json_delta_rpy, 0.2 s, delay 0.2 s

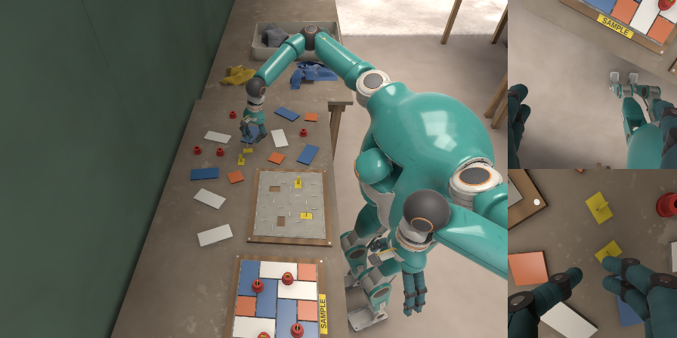R 415 -417 86, 9 -1 -100, 65 -75 7, 20, tips 0 -19 145, 12 18 146, -12 18 146. L 322 346 285, 0 0 -100, 0 -100 0, 126, tips 0 75 145, 12 -74 147, -12 -74 147. Base. Camera 677 599 995, -17 -67 -72, -95 29 -5

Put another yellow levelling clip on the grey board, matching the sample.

{"right": {"position": {"x": 1.8, "y": -5.3, "z": -2.5}, "rotation": {"roll": 0.0, "pitch": 0.1, "yaw": -1.7}}}
